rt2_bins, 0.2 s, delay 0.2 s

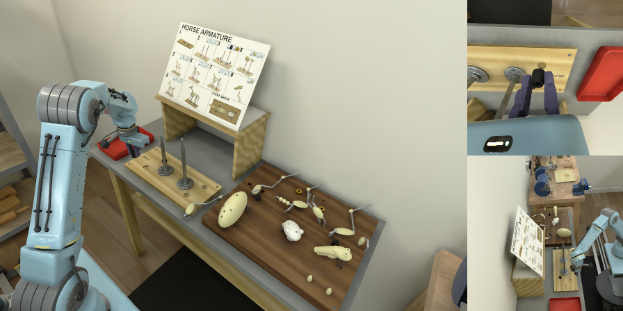R 481 312 81, 0 0 -100, -25 97 0, 20. Base. Camera 65 -464 714, 64 46 -61, 62 -78 6

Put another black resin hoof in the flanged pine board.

0 135 129 110 128 128 128 255 128 128 128
